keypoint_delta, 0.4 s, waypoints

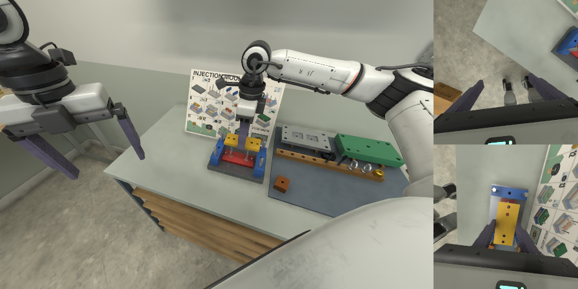R 94 351 379, 1 100 -1, 32 1 95, 55. L -250 264 209, 0 100 0, 92 0 40, 128. Base. Camera 487, 0 70 71, 100 0 0

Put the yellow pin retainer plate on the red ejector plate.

R495510502503500509496500490 L500500500 B500500500
